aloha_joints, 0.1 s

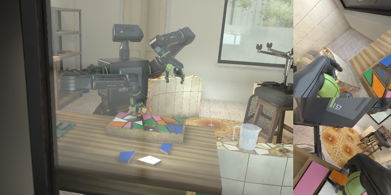R joints 97 47 -93 119 127 -69 -60, 307 -89 62, 0 0 -100, -59 81 0, 16, tips 15 24 124, 15 67 126, 7 43 68, -10 41 60, -22 40 54. L joints 141 18 -107 104 104 -100 117, 416 80 244, 1 1 -100, -74 -67 -1, 40, tips 15 -9 124, 15 -84 125, 6 -43 74, -10 -40 66, -21 -40 59. Torso joints 322. Base. Camera 1501 -879 559, -78 56 -28, 57 82 5
[2.462, 0.313, -1.868, 1.823, 1.813, -1.740, 2.043, 0.42, 0.015, -0.009, 0.124, 0.015, -0.084, 0.125, 0.006, -0.043, 0.074, -0.010, -0.040, 0.066, -0.021, -0.040, 0.059, 1.696, 0.818, -1.621, 2.080, 2.211, -1.201, -1.051, 0.17, 0.015, 0.024, 0.124, 0.015, 0.067, 0.126, 0.007, 0.043, 0.068, -0.010, 0.041, 0.060, -0.022, 0.040, 0.054, 0.322, 0.000, 0.000, 0.000]

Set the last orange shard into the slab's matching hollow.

[2.462, 0.313, -1.868, 1.823, 1.813, -1.740, 2.043, 0.42, 0.015, -0.008, 0.124, 0.015, -0.085, 0.125, 0.006, -0.043, 0.074, -0.010, -0.041, 0.065, -0.021, -0.039, 0.059, 1.701, 0.821, -1.613, 2.079, 2.219, -1.208, -1.049, 0.28, 0.015, 0.011, 0.124, 0.016, 0.079, 0.126, 0.007, 0.043, 0.069, -0.010, 0.041, 0.061, -0.022, 0.040, 0.055, 0.322, 0.000, 0.000, 0.000]
